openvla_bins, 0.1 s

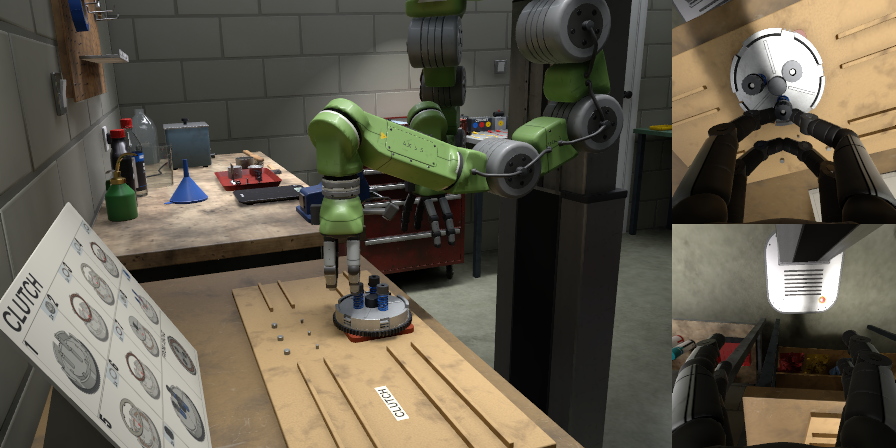R 211 20 1335, 4 96 26, 38 23 -90, 126, tips 18 -74 147, 18 74 147, -18 74 147, -18 -74 147. L 13 99 946, 3 96 26, -6 26 -96, 11, tips 18 12 146, 18 -15 146, -18 -5 141, -18 4 142. Base. Camera 430, -4 -96 -26

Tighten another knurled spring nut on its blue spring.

128 128 128 128 128 128 255 128 128 128 128 128 128 128 128 128 128 128 128 128 128 128 128 128 128 0 128 139 134 128 111 138 128 114 136 128 141 136 128 128 128
